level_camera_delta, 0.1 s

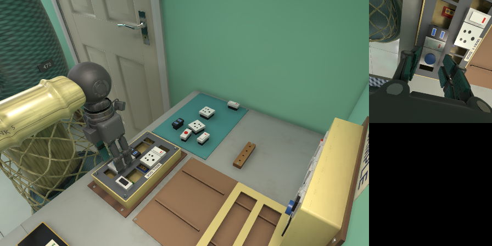R -207 458 416, 0 100 0, 80 0 -60, 50. Camera 1321, -2 64 77, 100 4 0

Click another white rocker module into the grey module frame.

R530491524500500500500
